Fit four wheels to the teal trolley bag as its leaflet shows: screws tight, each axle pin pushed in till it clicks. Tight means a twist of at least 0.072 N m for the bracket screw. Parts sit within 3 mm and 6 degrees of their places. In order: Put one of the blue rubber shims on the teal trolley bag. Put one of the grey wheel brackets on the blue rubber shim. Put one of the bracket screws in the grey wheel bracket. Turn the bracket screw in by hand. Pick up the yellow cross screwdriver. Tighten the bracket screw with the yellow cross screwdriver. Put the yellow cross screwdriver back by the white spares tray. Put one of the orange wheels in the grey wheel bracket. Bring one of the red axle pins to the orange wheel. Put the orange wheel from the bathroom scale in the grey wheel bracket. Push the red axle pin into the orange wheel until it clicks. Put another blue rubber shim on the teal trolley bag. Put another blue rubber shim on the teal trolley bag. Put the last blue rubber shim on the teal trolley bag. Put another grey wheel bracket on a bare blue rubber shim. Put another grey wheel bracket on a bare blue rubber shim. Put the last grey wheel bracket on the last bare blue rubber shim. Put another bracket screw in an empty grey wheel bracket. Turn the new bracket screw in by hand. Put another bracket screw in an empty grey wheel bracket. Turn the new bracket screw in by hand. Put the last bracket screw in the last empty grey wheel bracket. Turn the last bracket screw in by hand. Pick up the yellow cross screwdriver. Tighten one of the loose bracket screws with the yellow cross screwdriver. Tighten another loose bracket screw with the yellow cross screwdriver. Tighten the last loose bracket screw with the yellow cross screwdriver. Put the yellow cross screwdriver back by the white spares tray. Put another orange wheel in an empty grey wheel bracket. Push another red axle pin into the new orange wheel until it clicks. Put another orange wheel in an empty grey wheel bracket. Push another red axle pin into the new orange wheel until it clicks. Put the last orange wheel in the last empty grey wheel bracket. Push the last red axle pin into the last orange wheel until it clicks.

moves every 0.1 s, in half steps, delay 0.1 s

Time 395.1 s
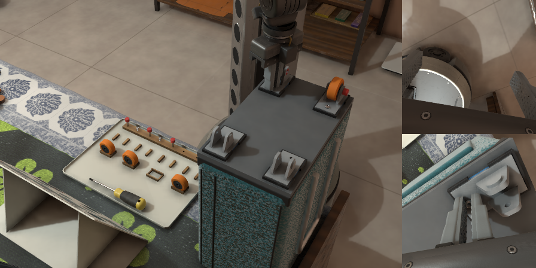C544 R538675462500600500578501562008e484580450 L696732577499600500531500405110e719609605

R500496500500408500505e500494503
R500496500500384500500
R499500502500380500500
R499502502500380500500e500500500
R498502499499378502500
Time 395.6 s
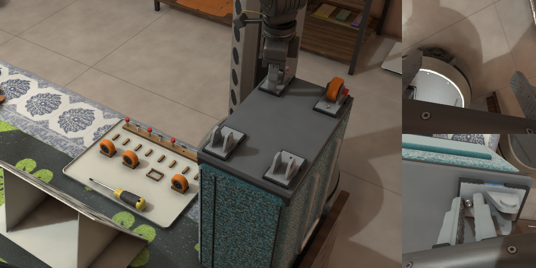C544 R538674462500600499500501600013e483580450 L696732577499600500531500405110e719609605

R500500500499380502500
R500500500500382503500
R500500500502382501500e502498501
R500500500502380501500
R500498500500380500500
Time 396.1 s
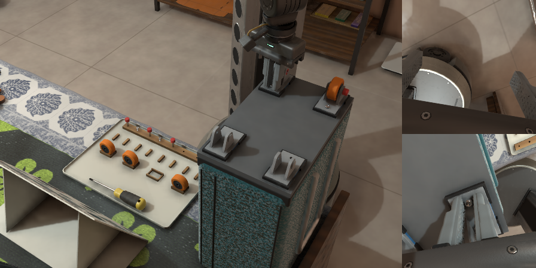C544 R538674462499600499413500550013e484580450 L696732577499600500531500405110e719609605

R499500502500382500500
R500500500500380500500e500498500
R500500500500380500500
R500498500499380502500
R499500502499380502500e502500501
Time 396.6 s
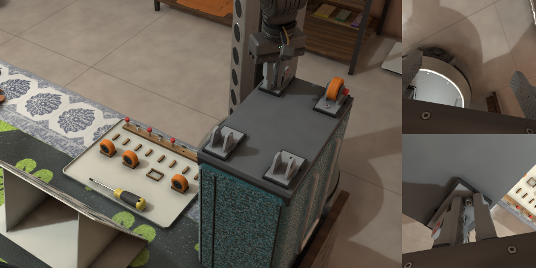C544 R538674462499600499419499442013e484580450 L696732577499600500531500405110e719609604

R500500500500380500500
R500500500502382501500
R498500499502380501500e500498500
R500500500502380501500
R500500500500380500500
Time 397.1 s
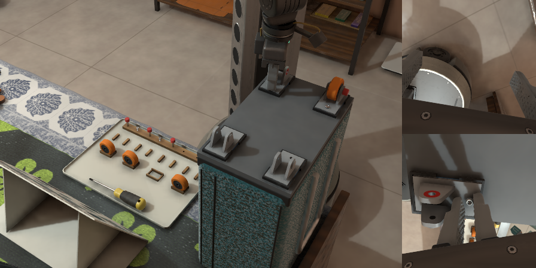C544 R538674462500600499499499400013e484580450 L696732577499600500531500405110e719609604

R500500500500382500500
R500500500500382500500e499498502
R500500500500382500500
R500500500499382502500
R500498500500382503500e503498500
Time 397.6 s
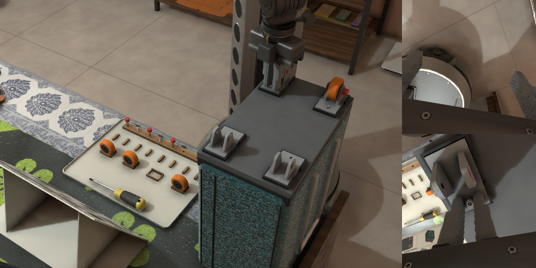C544 R538674462500600499591499458013e483581450 L696732577499600500531500405110e719609605

R500500500500380503500
R500500500502388501500
R500500500500426500500
R500500500500470500500
hold
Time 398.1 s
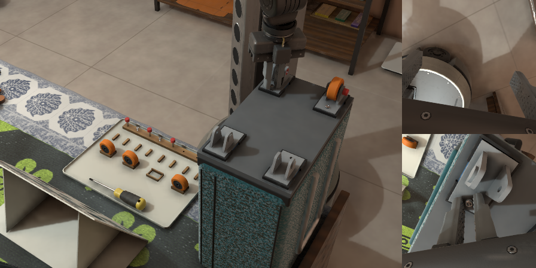C544 R538674462500600499598500520013e484581450 L696732577499600500531500405110e719609605

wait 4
R497502500
hold
hold
hold
R500500500500546500487e502492501
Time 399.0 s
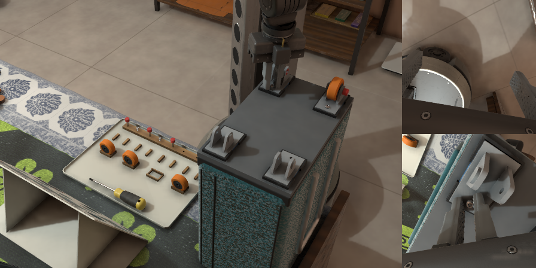C544 R537675462500600499598501520013e483581450 L696732577499600500531500405110e719609605

R500500500500592500500
R501498498498616499500
R498498499498620499500
R498498499498620499500e500496500
R497498498498620499500
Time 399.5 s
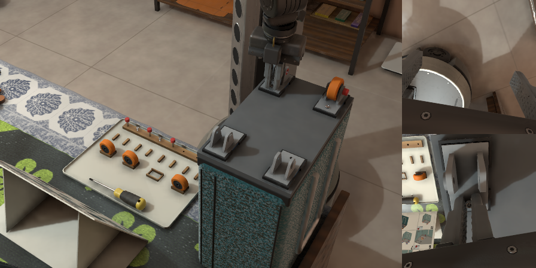C544 R538675462500600499582500442008e484581450 L696732577499600500531500405110e718609605

R496498499498620499500
R496498499500620500500e499496502
R496498499500620500500
R494498501500620500500
R496498502500618500500e502496501
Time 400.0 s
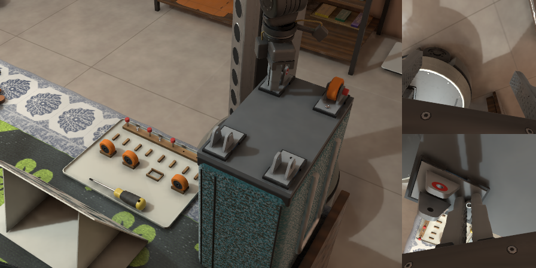C544 R538675462500600499481499402008e484581450 L697732577499600500531500405110e719609605

R496498502500618500500
R496498502500620500500
R496498502500620500500e502496501
R495498504500620500500
R497498505500618500500
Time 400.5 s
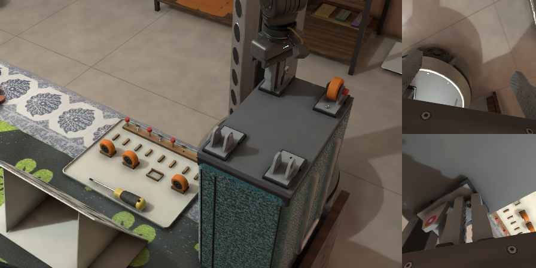C544 R538675462500600499410500457008e484580450 L696732577499600500531500405110e719609604

R497498505500620500500
R497498505503620500500e503496502
R499498504501618498500
R499498504501620498500
R499498504500620500500
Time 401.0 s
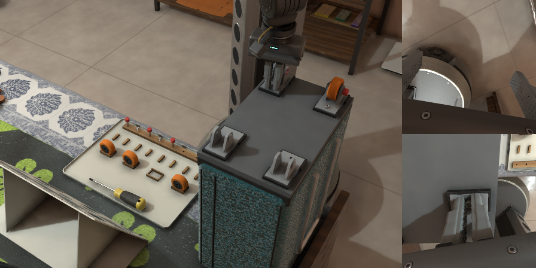C544 R538675462500600498417501556008e484580450 L696732577499600500531500405110e719609604

R499498504501620498500e503496502
R500498503501620498500
R500498503501618498500
R500498503501618498500
R500498503501620498500e499496502
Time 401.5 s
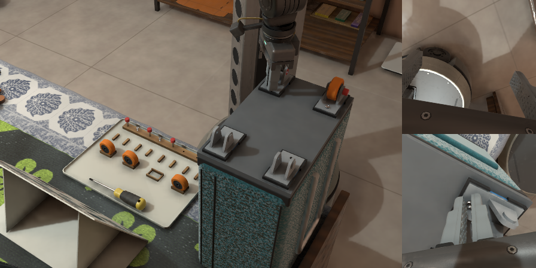C544 R537675462500600499506501600008e484581450 L696732577499600500531500405110e719609604

R502498501500620500500
R500498500500612500500
R500498500498574499500
R500498500498530499500
hold
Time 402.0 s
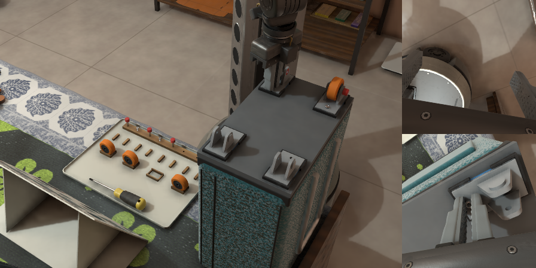C544 R538675462500600499579501562008e484580450 L696732577499600500531500405110e719609604

hold
R500498500500500500500
hold
R500496500
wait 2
R500496500500454500510
R500496500500408500505e500494503
R500496500500382500500
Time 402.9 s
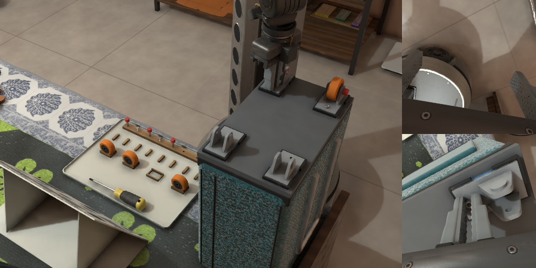C544 R538674462500600499558501582018e484580450 L696732577499600500531500405110e719609604

R500498500502380501500
R500500500500380503500
R500500500500382503500e506496499
R500500500500380500500
R500500500500380500500
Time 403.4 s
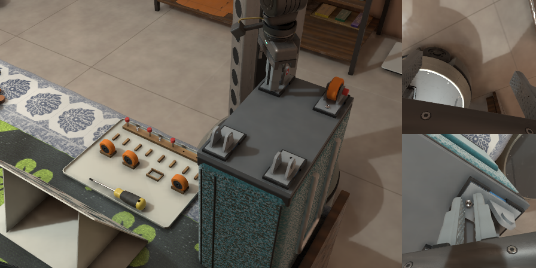C544 R538674462500600499449501586013e484580450 L697732577499600500531500405110e719609604

R499500502500382500500e499496502
R500500500500382503500
R500500500500380503500
R500500500502380501500
R498500499500380500500e494498501
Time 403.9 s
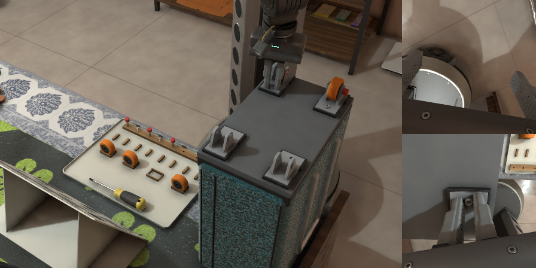C544 R538674462499600499400499500013e484580450 L697732577499600500531500405110e719609605

R498500499500382500500
R500500500500380500500
R502500501502380501500
R500500500500380500500e499498502
R500500500500380500500
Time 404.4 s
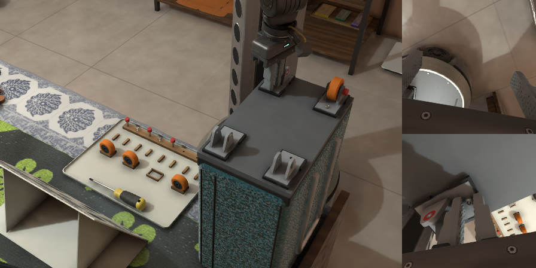C544 R538674462500600499441499419013e484580450 L696732577499600500531500405110e719609605

R499498502500380500500
R499500502500380503500
R500500500500382503500e501498498
R501500498500380500500
R500500500500380500500e494496501
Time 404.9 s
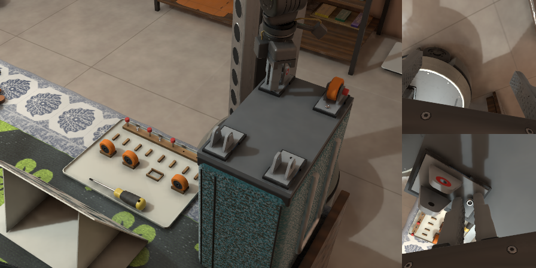C544 R538674462500600499540499409013e484580450 L696732577499600500531500405110e719609605

R499500502502382501500
R500500500502382501500
R500500500502380501500e500498500
R500500500500380500500
R500498500500388500500
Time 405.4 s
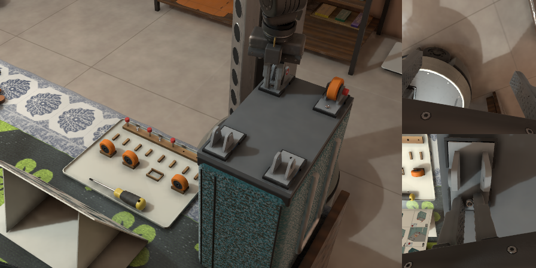C544 R538674462500600499600500499013e484580450 L696732577499600500531500405110e719609604

R498500499500428500500
R498500499500470500500
hold
hold
hold
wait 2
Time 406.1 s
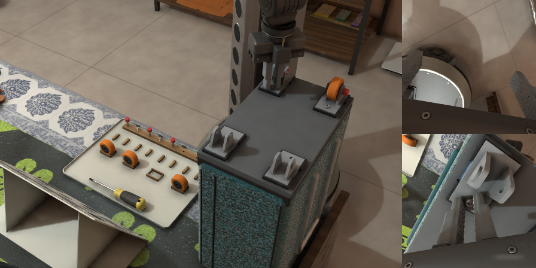C544 R538674462500600499598500521013e483581450 L696732577499600500531500405110e719609604

R500502500
hold
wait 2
R500500500500546500487
R500500500500592500500e506494502
R500500500500616500500
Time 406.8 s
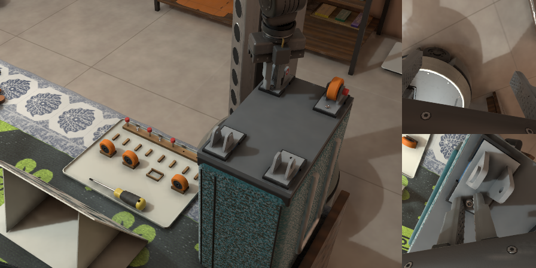C544 R538675462500600499600500501009e484581450 L696732577499600500531500405110e719609604

R499500502500618500500
R499500502498620499500
R497500500498622499500e502496501
R497500500500620500500
R497500500500620500500
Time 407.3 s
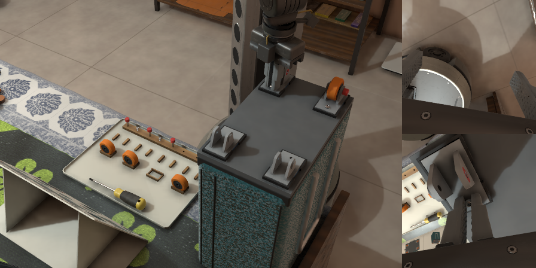C544 R538675462500600499543499410008e484580450 L697732577499600500531500405110e719609605

R497500500500622500500
R499500502500620500500e503498500
R499500502498620499500
R498500503498620499500e502494501
R498498503500620500500
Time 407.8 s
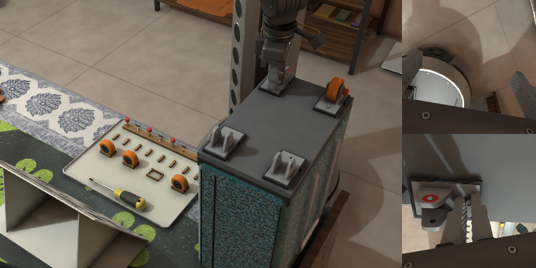C544 R538675462500600498452498412008e484580450 L696732577499600500531500405110e719609605

R498498503501620498500
R498498503501620498500e499496502
R498498503501620498500
R498498503500620500500
R498498503500622500500
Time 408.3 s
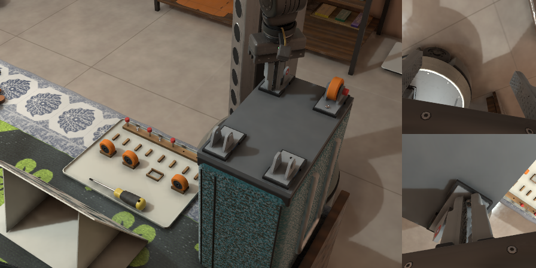C544 R538675462500600499400500509008e484580450 L696732577499600500531500405110e719609605

R498498503500618500500e504496501
R499498504501620498500
R499498504501620498500
R500498503501620498500e497498500
R500498503500620500500
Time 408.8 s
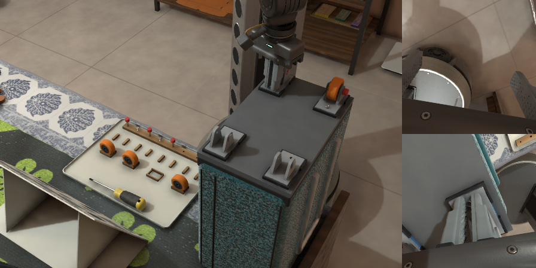C544 R538675462500600499457501590008e484580450 L696732577499600500531500405110e719609604

R500498503500620500500
R500498503501620498500e499498502
R500498503501620498500
R500498503501620498500
R499498502500612500500
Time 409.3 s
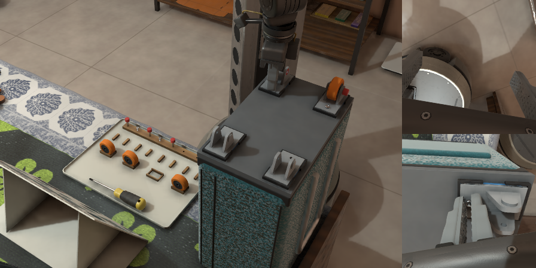C544 R538675462499600499547501588008e484580450 L696732577499600500531500405110e719609605

R499498502500574500500e502496501
R499498502500530500500
hold
hold
R499498502500452500510
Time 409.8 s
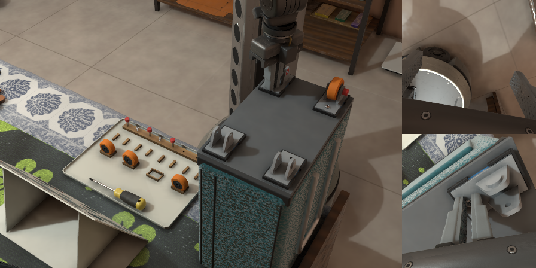C544 R538675462499600499580501560008e484580450 L696732577499600500531500405110e719609605

R499498502500406500505
R499498502500382500500e499498502
R500498500502382501500
R500500500502380501500
R500500500502380501500
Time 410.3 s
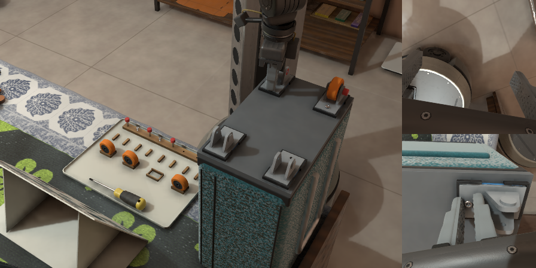C544 R538674462500600499511501599013e484580450 L696732577499600500531500405110e719609605

R500500500500378500500e502496501
R500500500500380500500
R500500500499380502500
R500500500499380502500
R500500500500382500500e502498501
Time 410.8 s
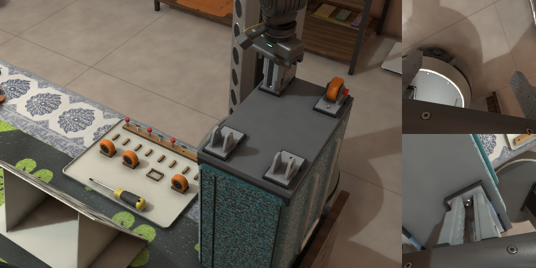C544 R538675462499600499419500559013e484580450 L696732577499600500531500405110e719609604

R500500500502380501500
R500500500500380500500
R500500500500382500500e499500502
R500500500500382500500
R498498499499380502500
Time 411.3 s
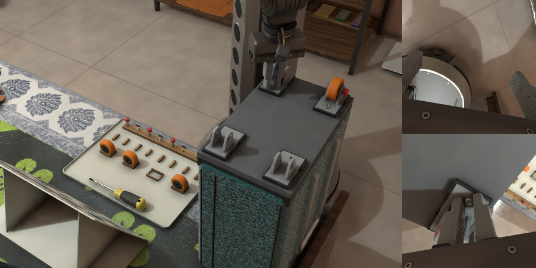C544 R538675462500600499408499460013e484580450 L696732577499600500531500405110e719609605

R498500499500380503500e501500498
R500500500502380501500
R502500501502380501500
R500500500500380500500e499498502
R500500500500380500500
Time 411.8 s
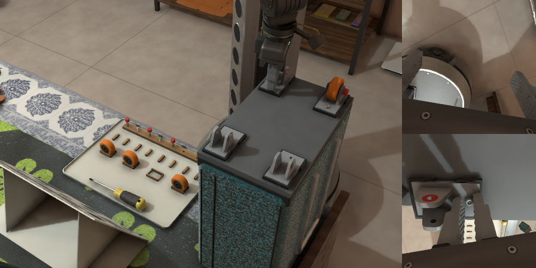C544 R538675462500600499499499400013e484581450 L696732577499600500531500405110e719609605

R500500500500380500500
R499500502502380501500
R500500500502380501500e500496500
R500500500502380501500
R500498500500378500500
